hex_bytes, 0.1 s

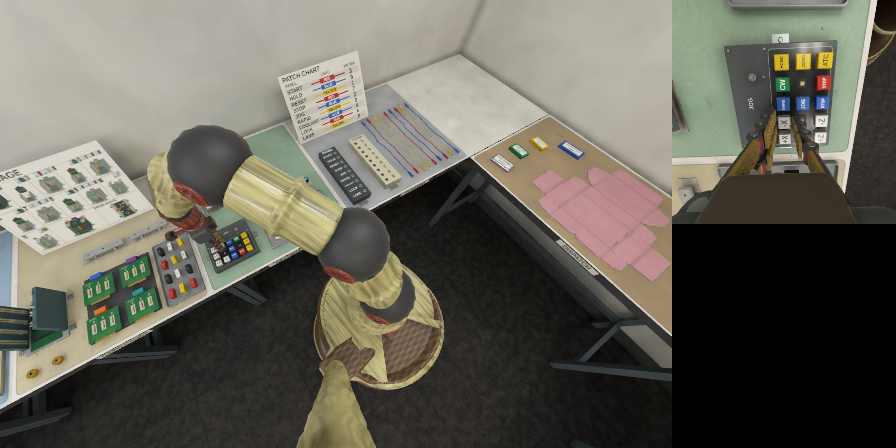R -437 829 333, 0 100 0, 52 0 -86, 24. Camera 885, 1 89 45, 100 -1 0

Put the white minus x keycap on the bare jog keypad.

8008017B9800800800D0B
